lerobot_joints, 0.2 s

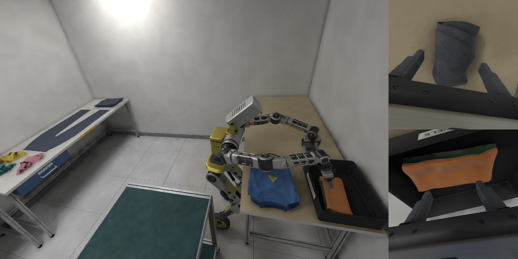R joints 110 24 -110 50 -70 70 15, 663 -201 978, 37 14 -92, -17 98 8, 82. L joints 99 18 -122 41 -85 81 118, 631 313 846, 9 39 -92, 99 9 13, 104. Torso joints 299. Base. Camera 327 -1159 1913, -40 75 -54, 91 39 -13
{"right_j1.pos": 110.5, "right_j2.pos": 23.9, "right_j3.pos": -109.9, "right_j4.pos": 49.8, "right_j5.pos": -70.0, "right_j6.pos": 70.3, "right_j7.pos": 14.6, "right_grip.pos": 75, "left_j1.pos": 99.1, "left_j2.pos": 18.1, "left_j3.pos": -122.5, "left_j4.pos": 40.5, "left_j5.pos": -84.9, "left_j6.pos": 80.9, "left_j7.pos": 118.0, "left_grip.pos": 95, "t1.pos": 298.5, "forward.pos": 0.0, "left.pos": 0.0, "turn_left.pos": 0.0}

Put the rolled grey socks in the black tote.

{"right_j1.pos": 110.5, "right_j2.pos": 23.9, "right_j3.pos": -109.9, "right_j4.pos": 49.8, "right_j5.pos": -70.0, "right_j6.pos": 70.3, "right_j7.pos": 14.6, "right_grip.pos": 75, "left_j1.pos": 98.2, "left_j2.pos": 18.0, "left_j3.pos": -122.5, "left_j4.pos": 39.9, "left_j5.pos": -85.1, "left_j6.pos": 80.2, "left_j7.pos": 117.7, "left_grip.pos": 95, "t1.pos": 298.5, "forward.pos": 0.0, "left.pos": 0.0, "turn_left.pos": 0.0}
